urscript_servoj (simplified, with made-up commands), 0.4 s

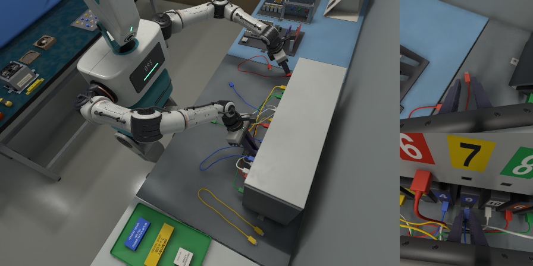R joints 107 7 -126 83 81 -52 84, 606 -31 61, 49 0 -87, -1 -100 0, 16. L joints 74 62 -79 85 59 -74 64, 586 480 54, 36 28 -89, 60 -80 0, 30. Torso joints 321. Base. Camera 712 -481 968, -33 41 -85, 88 46 -13
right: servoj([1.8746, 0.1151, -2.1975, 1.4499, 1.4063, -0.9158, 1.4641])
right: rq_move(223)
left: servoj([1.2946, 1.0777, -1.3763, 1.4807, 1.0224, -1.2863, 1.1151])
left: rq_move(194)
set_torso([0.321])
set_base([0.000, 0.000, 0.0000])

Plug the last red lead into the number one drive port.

right: servoj([1.8528, 0.1093, -2.1935, 1.3990, 1.4068, -0.9010, 1.4235])
right: rq_move(255)
left: servoj([1.2418, 1.0287, -1.3853, 1.3846, 1.0007, -1.2087, 1.0988])
set_base([0.000, 0.000, -0.0001])
